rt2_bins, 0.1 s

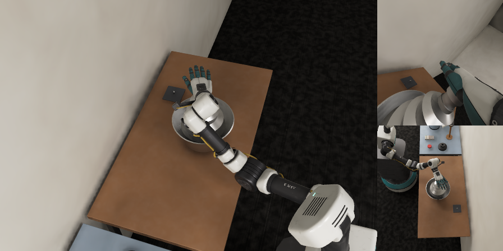R 665 -494 267, 21 -37 -90, 45 -78 43, 29, tips 55 104 74, 27 144 97, 4 153 102, -17 145 98, -40 123 85. Base. Camera 249 438 1397, 27 -55 -79, -92 -39 -4

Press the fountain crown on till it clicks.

0 127 128 132 128 128 128 175 128 128 128 128 128 128 128 128 128 128 128 128 128 128 128 128 128 128
